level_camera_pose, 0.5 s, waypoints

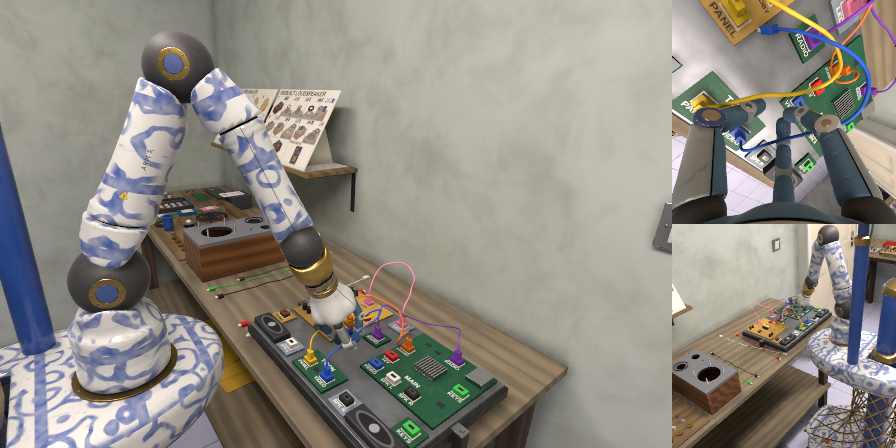R 43 475 653, 38 90 20, 85 -25 -46, 16, tips 0 -32 147, 7 3 146, -7 3 146. Base. Camera 588, 1 33 95, 100 -2 0
R511619413538590520585475454016t500500500i500500500m500500500 B500500500

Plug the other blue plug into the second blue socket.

R520616415563571530570463439013i498499499m502500499
